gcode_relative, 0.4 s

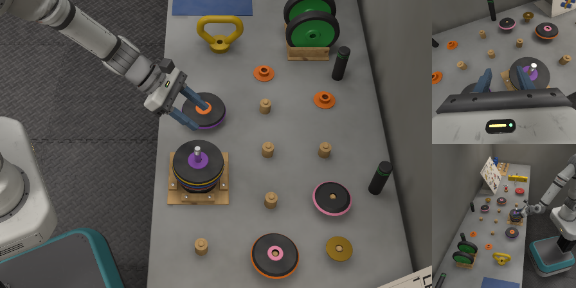R 553 -63 1020, 56 -57 -60, -72 -70 0, 52. Camera 256 -772 2041, 24 50 -83, 90 -43 0

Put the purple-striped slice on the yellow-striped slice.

G91 G1 X34.7 Y63.7 Z-52.1 A0.4 B0.3 C4.0 S52.1
